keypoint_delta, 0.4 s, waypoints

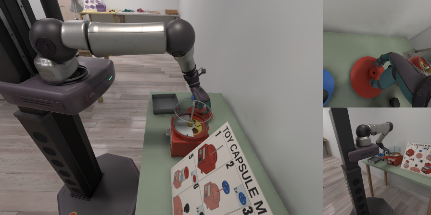R 229 529 675, 0 100 0, 63 0 -78, 48, tips 15 15 125, 24 78 125, 6 79 125, -10 41 64, -21 39 59. Base. Camera 1293, 2 61 79, 100 -3 0

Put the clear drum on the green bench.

R490406489514501481484501517t500509500i500490500m500490500r500500502l500500500 B500500500
